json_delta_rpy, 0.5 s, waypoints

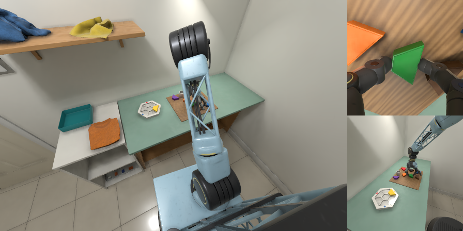R 692 -210 40, -3 -2 -100, -77 -64 4, 38, tips 0 -32 176, 30 115 165, 0 29 178, -30 115 165. Camera 15 180 741, 63 -20 -75, -30 -95 0

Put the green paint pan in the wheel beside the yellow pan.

{"arm": {"position": {"x": 2.2, "y": 74.5, "z": 39.2}, "rotation": {"roll": 0.0, "pitch": -0.2, "yaw": -4.8}, "grip": 0.15, "thumb": {"thumb_x": 0.0, "thumb_y": 11.0, "thumb_z": -3.0}, "index": {"index_x": 0.0, "index_y": -15.3, "index_z": 9.9}, "middle": {"middle_x": 0.0, "middle_y": -16.6, "middle_z": -5.0}, "ring": {"ring_x": 0.0, "ring_y": -15.3, "ring_z": 9.9}}}
